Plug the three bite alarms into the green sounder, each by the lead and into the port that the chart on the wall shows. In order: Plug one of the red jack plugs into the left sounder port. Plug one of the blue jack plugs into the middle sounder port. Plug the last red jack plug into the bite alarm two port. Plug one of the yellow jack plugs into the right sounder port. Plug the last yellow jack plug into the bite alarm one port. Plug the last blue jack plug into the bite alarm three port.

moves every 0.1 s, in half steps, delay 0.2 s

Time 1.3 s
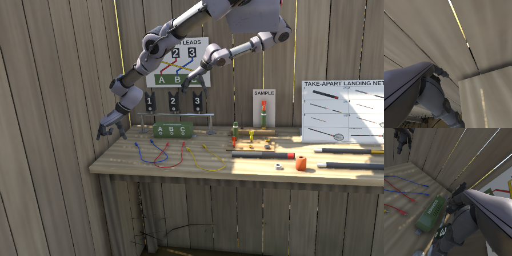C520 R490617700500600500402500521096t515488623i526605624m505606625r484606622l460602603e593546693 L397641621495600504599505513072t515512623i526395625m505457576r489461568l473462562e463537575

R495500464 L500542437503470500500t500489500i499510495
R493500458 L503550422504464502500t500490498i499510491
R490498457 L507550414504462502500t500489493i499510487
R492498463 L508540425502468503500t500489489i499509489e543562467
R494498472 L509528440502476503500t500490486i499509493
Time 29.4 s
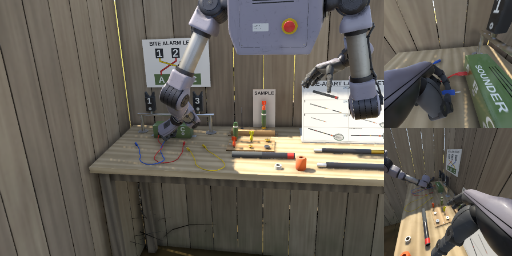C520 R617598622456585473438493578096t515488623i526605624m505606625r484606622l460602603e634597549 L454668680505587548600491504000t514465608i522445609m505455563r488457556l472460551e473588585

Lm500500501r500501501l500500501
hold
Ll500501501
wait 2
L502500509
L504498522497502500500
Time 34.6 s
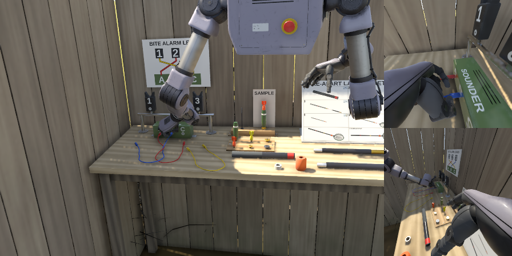C520 R617598622456585473438493578096t515488623i526605624m505606625r484606622l460602603e634597549 L455664686510586550599490496010t516471608i522437609m505456574r489460566l473463560e472588587

hold
L512494486500498500500
L524490469500496500500
L538492448500492500500
L548496438502488499500
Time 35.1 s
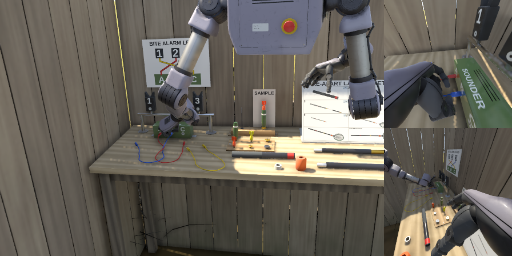C520 R617598622456585473438493578096t515488623i526605624m505606625r484606622l460602603e634597549 L456663685511585551599490496009t516470608i522437609m505456574r489460566l473463560e471587585

L553512434502488499500
L548526438500488500500
L537528453500492500500
L524524472500496500500
L509514485500498500500
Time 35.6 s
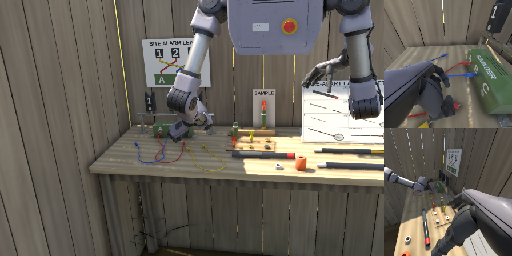C520 R617598622456585473438493578096t515488623i526605624m505606625r484606622l460602603e634597549 L468664669505585552599490506009t516470608i522437609m505456574r489460566l473463560e479589572

hold
L500500500
hold
L501502502
L504512512500498500500
L507522522500496500500
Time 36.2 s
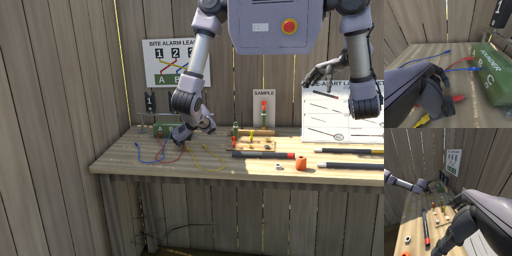C520 R617598622456585473438493578096t515488623i526605624m505606625r484606622l460602603e634597549 L471667665504585552599490508009t516470608i522437609m505456574r489460566l473463560e483590570

L507526522
L504524515i500501500
L500524507t500496500i500505500
L501522504
L501514502t500496500i500505500
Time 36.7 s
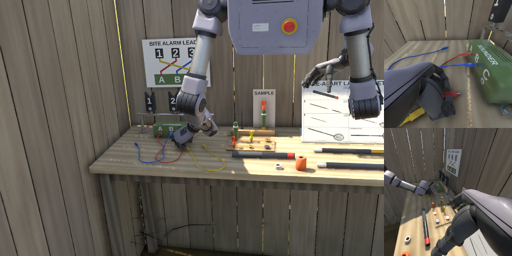C520 R617598622456585473438493578096t515488623i526605624m505606625r484606622l460602603e634597549 L472673669503585552599490509008t516470608i522437609m505456574r489460566l473463560e487593575

Li500505500
hold
Lt499501501i500501500
Lt500497499i500504498m500500498r500499498l500500498
Lt500493498i499508496m500500497r500500497
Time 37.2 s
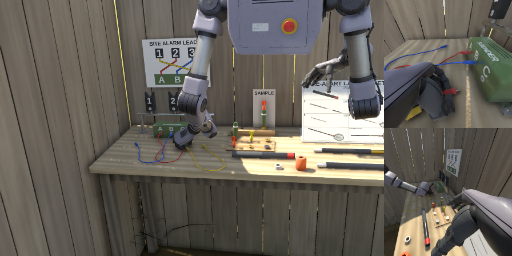C520 R617598622456585473438493578096t515488623i526605624m505606625r484606622l460602603e634597549 L472675670503585552599491509002t516467607i522444609m505456574r489460566l473463560e488593577

Lt500492497m500500497r500500497l500500497
Lt500492497i499508496m500500497r500500497
Lm500500497r500500497l500500498
L500508497502498499500t500492498m500500497r500500497l500500498
L500506497m500500497r500500497l500500498
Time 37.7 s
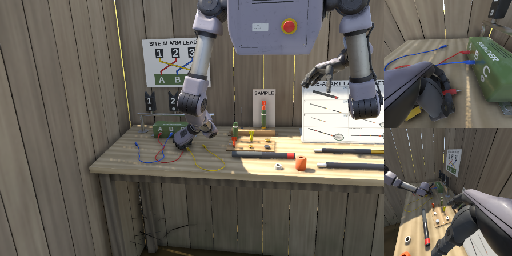C520 R617598622456585473438493578096t515488623i526605624m505606625r484606622l460602603e634597549 L472675670503585552599491509001t516466607i522445608m505456571r489460563l473463557e488594577

L500490500500500500500
L497470502m500500497r500499497l500499498
L492446509498502501500i499507497m500500497l500499498
L488434514497504500500t502495498i500504498m500500497r500499497l500499498
L483430521t502496499m500499498r500499498
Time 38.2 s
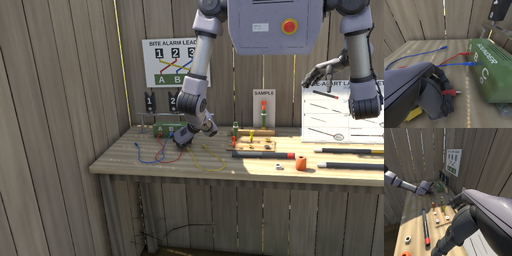C520 R617598622456585473438493578096t515488623i526605624m505606625r484606622l460602603e634597549 L472672670503585552599490510000t514466608i522446609m505456566r489460559l473462554e487593576

L476430528497502500500t502495498i500505497r500499499l500499499
L466430541496502501500i500504498r500499500
L458432550496504501500t501496499l500499499
L454436555496504501500m500500501l500499500
L457444559496502501500
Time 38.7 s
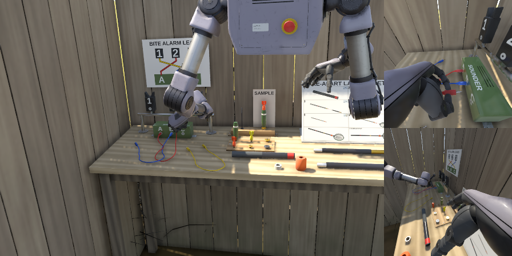C520 R617598622456585473438493578096t515488623i526605624m505606625r484606622l460602603e634597549 L467655676505586550599490507001t515466608i522446609m505455563r488458556l473461552e474588578

L470460559496502501500
L482476559497502502500
L496496551497502502500
L505508539
L506508521r500500501
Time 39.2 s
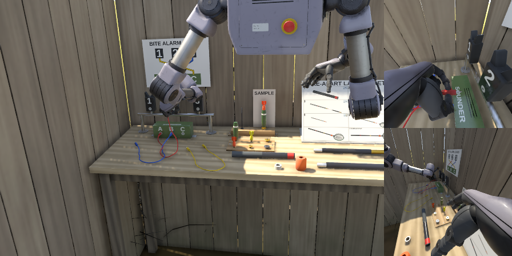C520 R617598622456585473438493578096t515488623i526605624m505606625r484606622l460602603e634597549 L457640693505589546600492505001t515466608i522445609m505455564r488458556l472460552e463583592

hold
hold
hold
L503498510502500499500
L504498522
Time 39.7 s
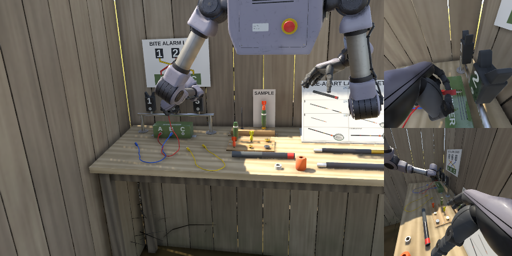C520 R617598622456585473438493578096t515488623i526605624m505606625r484606622l460602603e634597549 L458642698505589545600492504001t515466608i522445609m505455564r488458557l472460552e467585597

L506498524503500500500
L505500519
L504502515
L504500515
L502498509
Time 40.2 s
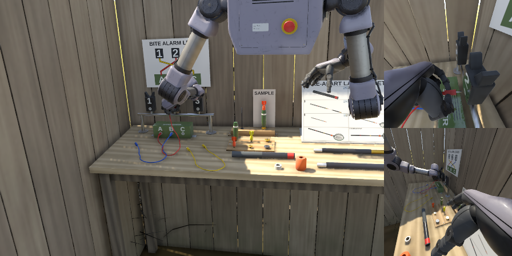C520 R617598622456585473438493578096t515488623i526605624m505606625r484606622l460602603e634597549 L459641702505588547600492504001t515466608i522445609m505455564r488458557l472460552e470586600

L500500503
hold
hold
hold
L501500502500498500500t502494497m500500501
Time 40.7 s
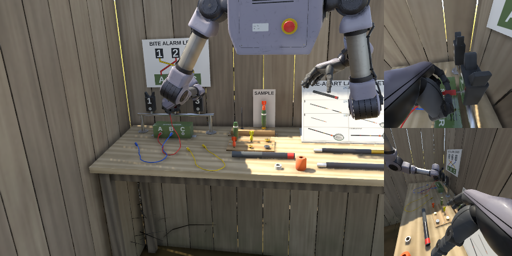C520 R617598622456585473438493578096t515488623i526605624m505606625r484606622l460602603e634597549 L459641704505588547600492504001t514466608i522445609m505455564r488458557l472460552e471587602

L502500503500496500500t502491496i499507497
L506498511500492500500t502489495i499508496m500500499r500500499
L507498515500490500500t502489495i499510495
L509498518500488500500t503488494i499512493l500500499
L510496523502488499500t504486493i499514491
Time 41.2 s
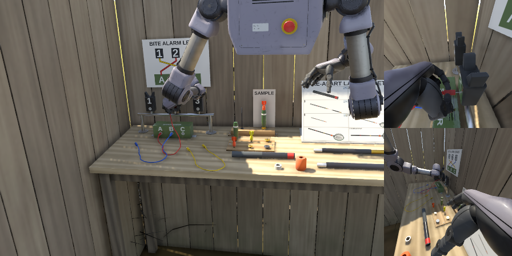C520 R617598622456585473438493578096t515488623i526605624m505606625r484606622l460602603e634597549 L459641705503588547599492509000t514465608i522445609m505455564r488458557l472460552e473588604

L510496523502488499500t505484492i499516490
L511494524500488500500t506483491i499517488
L514494525500488500500t507482489i498519486r500499499
L515492526503490500500t508482490
L512492526503492500500t507482490i498521486
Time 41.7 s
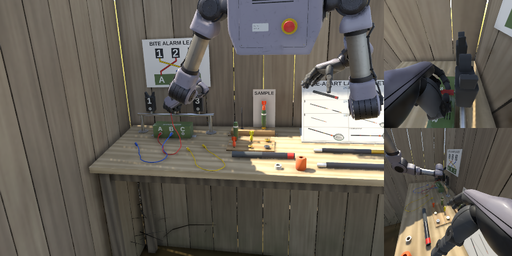C520 R616598622456585473438493578096t515488623i526605624m505606625r484606622l460602603e634597549 L460641707498589546597492521000t511463607i522445609m505455563r488458556l472460551e479590609

L508494524502492499500t508482490
L506494524502494499500
L504494522
L504496515503506500500
L502496506503512500500
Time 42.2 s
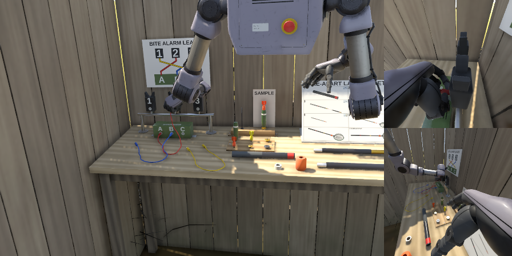C520 R616598622456585473438493578096t515488623i526605624m505606625r484606622l460602603e634597549 L460641709494589546596492528000t509461606i522445610m505455563r488457556l472460551e482590613

L502498499502516499500
L501500494500516500500
L502500496500512500500t509481489i499522484
L503500498
hold
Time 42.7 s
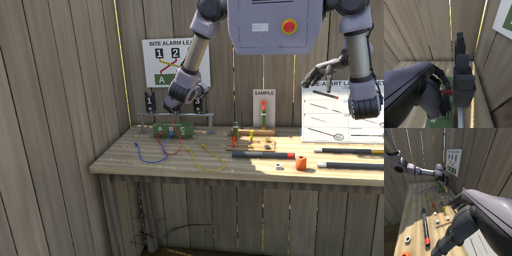C520 R617598622456585473438493578096t515488623i526605624m505606625r484606622l460602603e634597549 L460641708499588547598492518000t511462607i522445610m505455563r488457556l472460551e479590609

hold
L504500502t504490495i499512493
L505498506t500499500i500501500
Lt500501500i500499500
L503498500
L501490494t501501500i500500499
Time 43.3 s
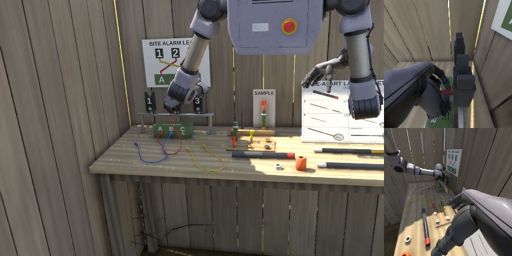C520 R617598622456585473438493578096t515488623i526605624m505606625r484606622l460602603e634597549 L460641708499588547598492517000t510462608i522445611m505455563r488457556l472460551e478589609

L497482487500504500500t501502500i500500499
L495484484503514500500t500505500i500496499m500500501
L492488483506522498500t502507500i500493499m500501505r500502504l500501504
L491490485509526498500t503505500m500500506r500501505
L493490488507526500500t504503501i500498500m500500506r500501505l500501505
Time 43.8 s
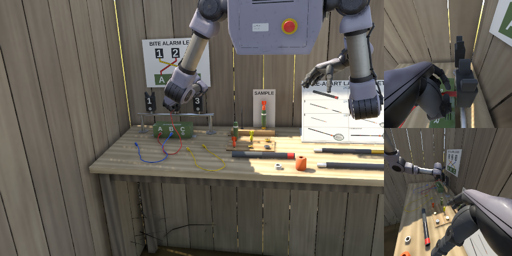C520 R617598622456585473438493578096t515488623i526605624m505606625r484606622l460602603e634597549 L460638707502588548599491512002t511465608i522442610m505455563r488457556l472460551e474588605

L497494492504516499500m500500506r500501506l500501504
Lm500501505l500501504
Lt501500500r500501504l500501503
Lr500501502
L500500497
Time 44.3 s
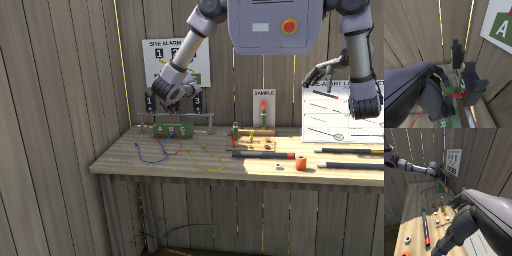C520 R617598622456585473438493578096t515488623i526605624m505606625r484606622l460602603e634597549 L459636704511585552599490495009t515470609i522437610m505456573r489459564l473462558e464583598

L507502482
L512504463500498500500
L520510437500494500500
L526512419500492500500
L530512408499492498500
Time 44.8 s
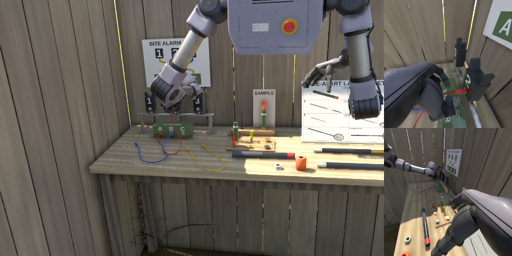C520 R617598622456585473438493578096t515488623i526605624m505606625r484606622l460602603e634597549 L461637698510585552599490496009t515470609i522437610m505457574r489460566l473462559e463583594

L532512404499492498500
L533514402500494500500
L531516400498492501500
L531524403497492500500
L530536411499492498500
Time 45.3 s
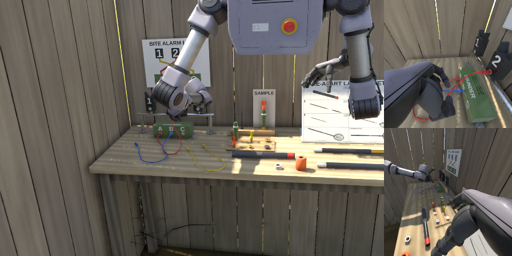C520 R617598622456585473438493578096t515488623i526605624m505606625r484606622l460602603e634597549 L469640672506585552599490504009t515470609i522437610m505457574r489460566l473462559e467583574

L526556419500492500500
L523572432500492500500
L518582451499492498500
L512582466499492498500
L507566477500494500500
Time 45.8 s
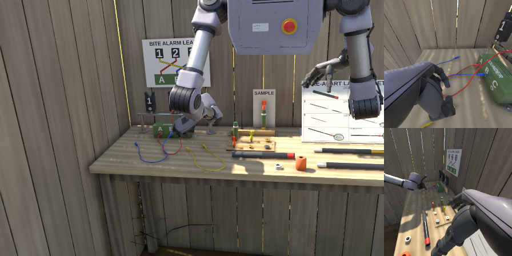C520 R617598622456585473438493578096t515488623i526605624m505606625r484606622l460602603e634597549 L476654650502586552599491512009t515470609i522437610m505457574r489460566l473462559e483584554

L505544484
L503522490
L500508497
hold
hold
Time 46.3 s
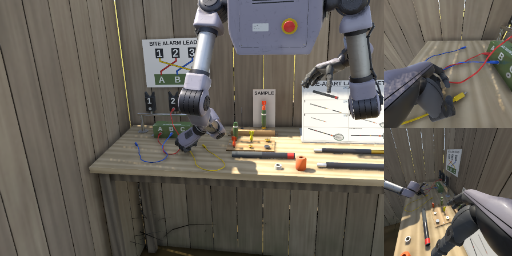C520 R617598622456585473438493578096t515488623i526605624m505606625r484606622l460602603e634597549 L478667645500586551598491515009t515470609i522437610m505457574r489460566l473462559e490586554

L502510516t500501500i500498500
L505522529t500502500
L505524529
L503524518t500498500i500503500
L500524507t500494500i499505500
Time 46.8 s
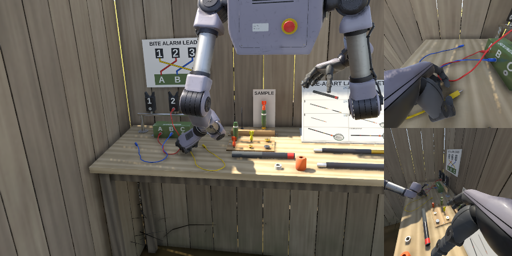C520 R617598622456585473438493578096t515488623i526605624m505606625r484606622l460602603e634597549 L478671649500586552598490515011t515472609i522435610m505457574r489460566l473462559e491588558

L501524504i499505500
L500514503i499506500
L500510500i500505500
Lt499504501i500501500
L502510499499498498500t500499499i500503498m500500499r500500499
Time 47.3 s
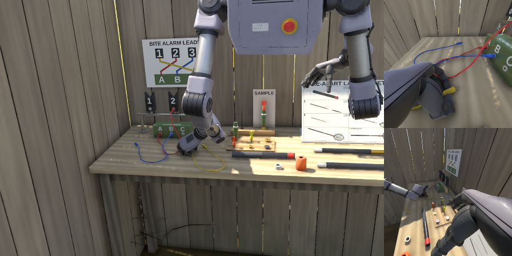C520 R617598622456585473438493578096t515488623i526605624m505606625r484606622l460602603e634597549 L479675651500586552598491515003t516467608i522441609m505457574r489460566l473462559e493591562

Lt500495498i499507496m500500497r500500497l500500498
L503508498t500492498i499509496
Lm500500497r500500497l500500497
Lm500500497r500500497
L502504499t501493499m500500497r500500497l500500498
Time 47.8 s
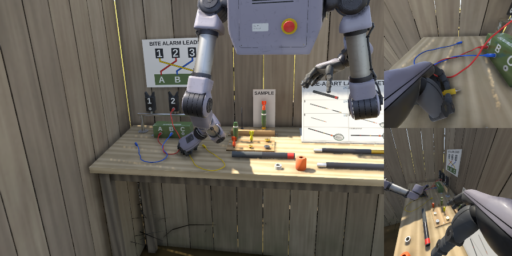C520 R617598622456585473438493578096t515488623i526605624m505606625r484606622l460602603e634597549 L478675652500586551598491516001t516466606i522445608m505457571r489460563l473462557e493591563

L504490505500502500500m500500497r500500497l500500498
L506474518500504500500t501492498m500500497r500499497l500500498
L508466539498506501500t501493498i499507497m500500497r500499497l500499498
L508470557498506501500t501496499i500505498m500500497l500499498
L506482566497506500500t501497499i500504498m500499498r500499498l500499498
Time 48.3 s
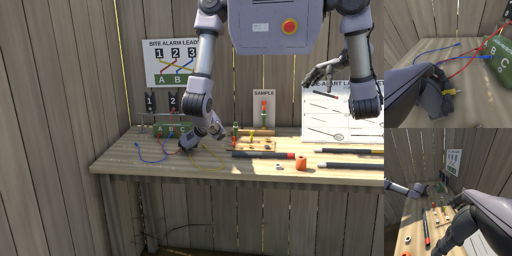C520 R617598622456585473438493578096t515488623i526605624m505606625r484606622l460602603e634597549 L479671654501586551599490514000t515465607i522445609m505456566r488459559l473462554e493591563

L500492568497506500500i500504498
L488498563498508501500r500499500l500499499
L475500550498506501500
L464502532497504500500
L457502523498504501500
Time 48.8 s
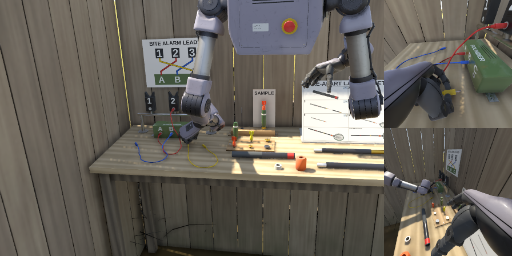C520 R617598622456585473438493578096t515488623i526605624m505606625r484606622l460602603e634597549 L479668671504587549599491508001t515466608i522445609m505456564r488458557l472461552e492594574

L459502519500504500500
L465502514500504500500
L479502509
hold
hold
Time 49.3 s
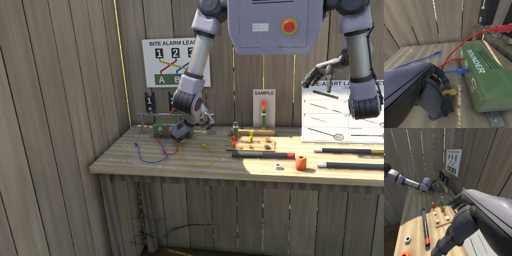C520 R617598622456585473438493578096t515488623i526605624m505606625r484606622l460602603e634597549 L469669677506588548600491504001t515466608i522445609m505456564r488458557l472460552e484593581

hold
hold
L501500512500504500500
L504500522502508499500
L507498525502508499500
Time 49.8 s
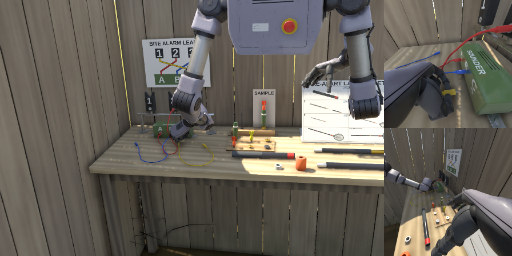C520 R617598622456585473438493578096t515488623i526605624m505606625r484606622l460602603e634597549 L469669677506588548600491504001t515466608i522445609m505456564r488458557l472460552e483592581

L506498521502504499500
L503500518
L501500514
L502500509
hold
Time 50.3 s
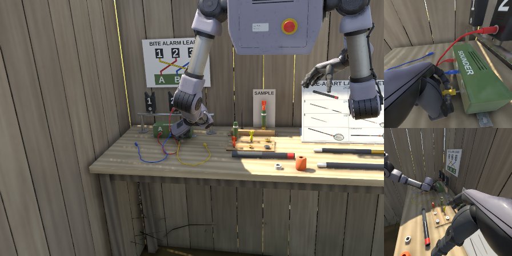C520 R617598622456585473438493578096t515488623i526605624m505606625r484606622l460602603e634597549 L470669683508587549600491500001t515466608i522445609m505456564r488458557l472460552e484593585

hold
hold
hold
L501500502t502495499i500506498m500500501l500500501
L502500503500496500500t502492497i499508496
L506498511500492500500t502490496i499510495m500500499l500499500
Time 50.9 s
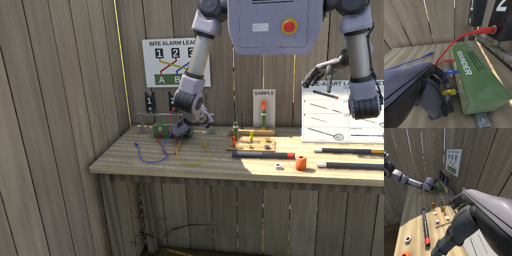C520 R617598622456585473438493578096t515488623i526605624m505606625r484606622l460602603e634597549 L470669684508587549600491500001t515466608i522445609m505456564r488458557l472460552e484593586

L509498515500488500500t502488495i499512493r500500499
L510496520500488500500t503486493i499514491l500500499
L510496523500488500500t504484492i499516489r500499499l500500499
L511496524502488499500t505483491i499518488
L514494527503488500500t506481490i499519486
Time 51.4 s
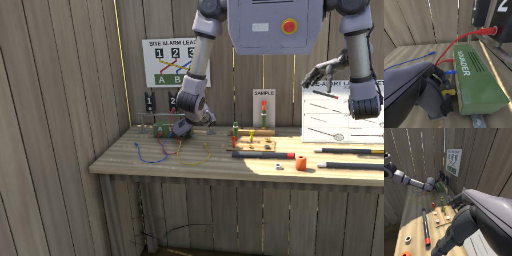C520 R617598622456585473438493578096t515488623i526605624m505606625r484606622l460602603e634597549 L471669685504587549599491508000t513464608i522445610m505456563r488458556l472460552e487595589

L516494528503488500500t506481489i498521485
L518494529502488499500
L513494530502492499500t508482490
L510494530502494499500
L507494525503494500500
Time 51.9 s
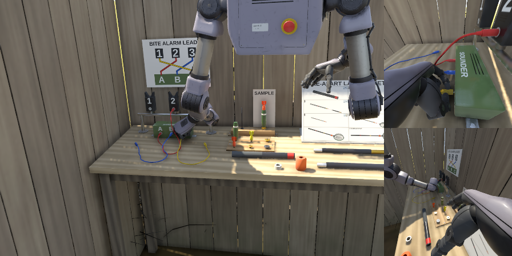C520 R616598622456585473438493578096t515488623i526605624m505606625r484606622l460602603e634597549 L471669687498587549598491520000t510461606i522444610m505456563r488457556l472460551e492596594

L506494524
L505496516502506499500
L503498510502514499500
L502500503502516499500
L503500498502516499500
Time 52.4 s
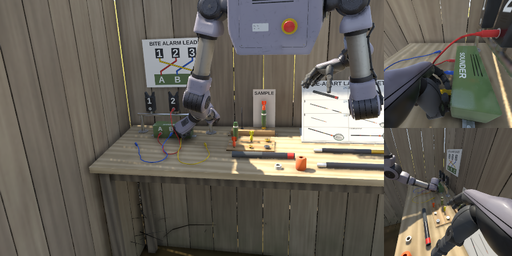C520 R617598622456585473438493578096t515488623i526605624m505606625r484606622l460602603e634597549 L471669688496587549597491523000t509461607i522445610m505456563r488457556l472460551e492596595

L503500498500512500500
hold
hold
L505500504t507481489
L506498508t507487492i499515489m500500502r500501502l500501502
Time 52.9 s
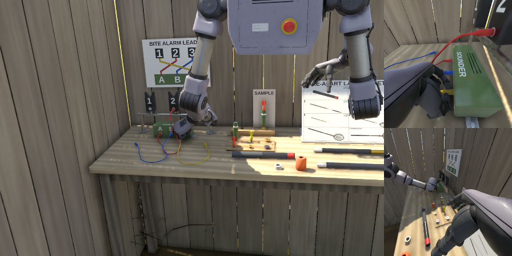C520 R617598622456585473438493578096t515488623i526605624m505606625r484606622l460602603e634597549 L471669687502587549599491513000t511462607i522445610m505456563r488457556l472460551e489595592

L505498506t505499499i500503496m500500506r500503506l500501504
L505498504t503507501i501494499m500499508r500501507l501502508
L503490498t504509502i501492500m500500506r500502507l501502506
L500482490t503509501i501493500m500501505r500501505
L493482485500510500500t501504500m500501504l500500501
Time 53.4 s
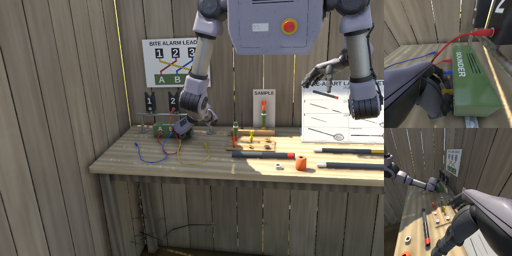C520 R617598622456585473438493578096t515488623i526605624m505606625r484606622l460602603e634597549 L472668688502587549599491512002t514465608i522441609m505455570r489459562l473462557e489595592

L491486485503518500500i500499500l500500501
L491488485504522499500t500499500i500501500m500500501
L493490485503522500500t500499500
L495494491502514499500
hold
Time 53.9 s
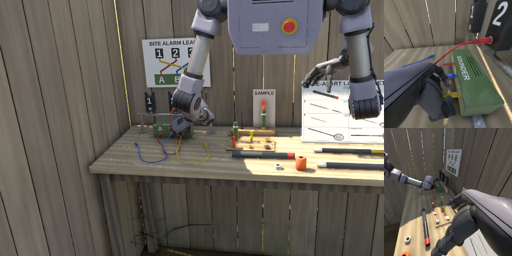C520 R617598622456585473438493578096t515488623i526605624m505606625r484606622l460602603e634597549 L470664684509586550600490499010t516471608i522436609m505456574r489460566l473463560e483593585

hold
hold
L513496487501496502500
L529490472501494502500
L550488457500490500500
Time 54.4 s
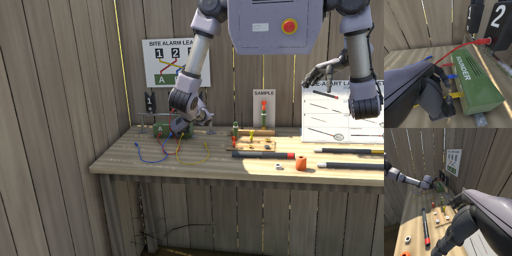C520 R617598622456585473438493578096t515488623i526605624m505606625r484606622l460602603e634597549 L470663683511586550599490495009t516470608i522437609m505456574r489460566l473463560e480591582

L561488445502486499500
L571496438502486499500
L573506434502486499500
L566520439503486500500
L560530446501488502500
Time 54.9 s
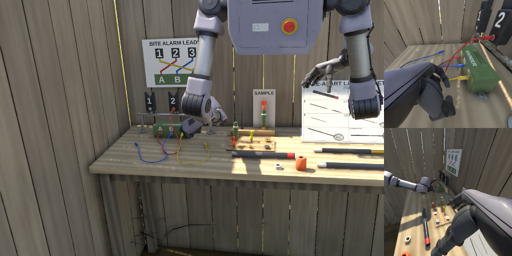C520 R617598622456585473438493578096t515488623i526605624m505606625r484606622l460602603e634597549 L485661669505585552599490506009t516470608i522437609m505456574r489460566l473463560e492593571

L545530460500490500500
L532522473
L516510488502498499500
hold
hold
